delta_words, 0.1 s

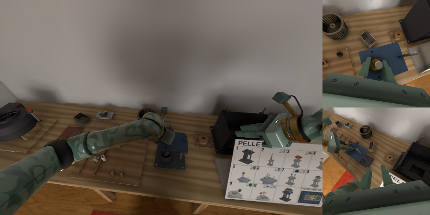R 283 350 261, -40 76 51, 79 0 62, 27. L 27 487 335, 29 86 42, 82 0 -57, 31. Base. Camera 699, 0 67 74, 100 0 0

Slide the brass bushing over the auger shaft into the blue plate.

R right 0 L down 1 open 13 B500500500
